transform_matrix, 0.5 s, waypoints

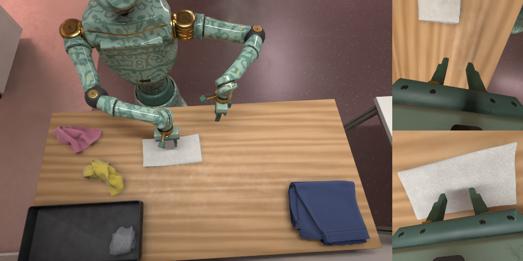R 543 112 71, 26 1 -97, 1 -100 -1, 48. L 448 354 162, 17 -11 -98, -98 11 -18, 39. Base. Camera 882 211 1108, -36 3 -93, 10 99 0
right matrix: 0.966 0.007 0.260 0.543 0.006 -1.000 0.007 0.112 0.260 -0.006 -0.966 0.071; gripper: 0.048
left matrix: -0.128 -0.977 0.172 0.448 -0.988 0.110 -0.111 0.354 0.090 -0.185 -0.979 0.162; gripper: 0.039
base: 0.000 0.000 0.000

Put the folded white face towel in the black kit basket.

right matrix: 0.965 0.008 0.261 0.553 0.006 -1.000 0.008 0.116 0.261 -0.006 -0.965 0.024
left matrix: -0.128 -0.977 0.173 0.448 -0.988 0.110 -0.111 0.354 0.090 -0.185 -0.979 0.162
